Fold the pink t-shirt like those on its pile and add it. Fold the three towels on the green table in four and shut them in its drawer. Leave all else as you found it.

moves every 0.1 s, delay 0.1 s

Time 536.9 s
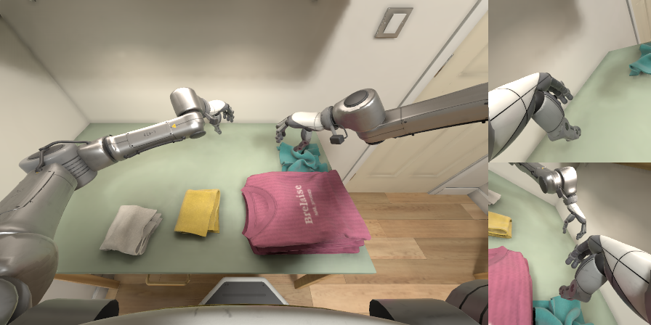C549 R537595364484598512424480561048t513519634i525583635m506583635r489583631e625507297 L480605400512597520451524416060t512487634i525411636m506411635r489410631e390575318 E500549

R538505525499509499500 L541503495498498501500
R538506525500509499500 L541503495498498502500
R538507524500509499500 L540504495498498502500
R536508524500510499500 L541503495498498501500e538499514
R534509524499511498500 L541504496497498501500
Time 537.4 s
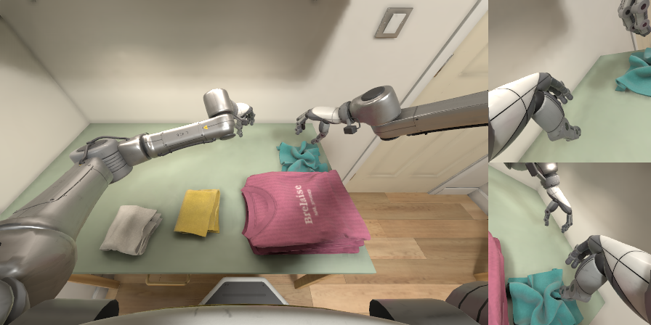C549 R555598376487598513434482573048t513519634i525583635m506583635r489583631e628510294 L499606398509598517453519414060t512487634i525411636m506411635r489410631e405577325 E500549

R532511524498513498500 L540505497496498502500
R530515524498514497500 L540507498496497502500
R528518522498514497500 L538507498496497502500
R524518519498513498500 L533507498496498502500
R518515515498511498500 L526505499497498502500
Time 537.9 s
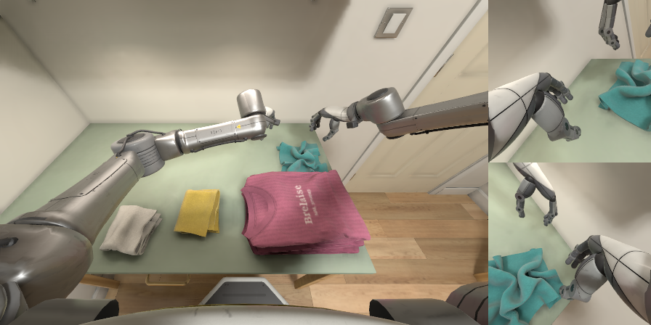C549 R574607390493599511453487587048t513519634i525583635m506583635r489583631e625513299 L522611396504600509457510410060t512487634i525411636m506411635r489410631e431576330 E500549

R512511510499508498500 L519504499
R506506506500505498500 L511501499
R502502501 L503500498500500500500
hold
hold
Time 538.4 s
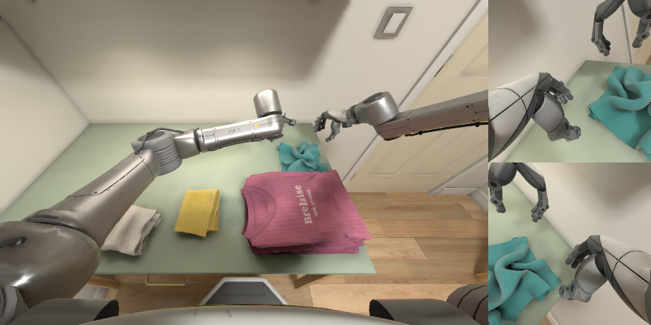C549 R579612394496599510462490592048t513519634i525583635m506583635r489583631e623514302 L529613396502600506458507409060t512487634i525411636m506411635r489410631e437575331 E500549

hold
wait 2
L498499500
R498498500
hold
hold
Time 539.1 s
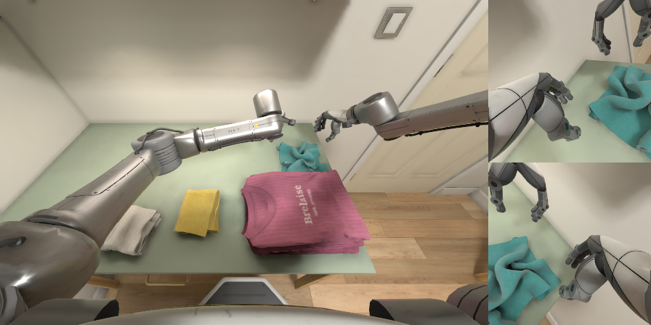C549 R579611395496599510462490592048t513519634i525583635m506583635r489583631e623514302 L529613396503600506458507409060t512487634i525411636m506411635r489410631e437576331 E500549

hold
L499499499
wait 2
Re503506499
hold
R500500497500500500500e504509499
Re505510498
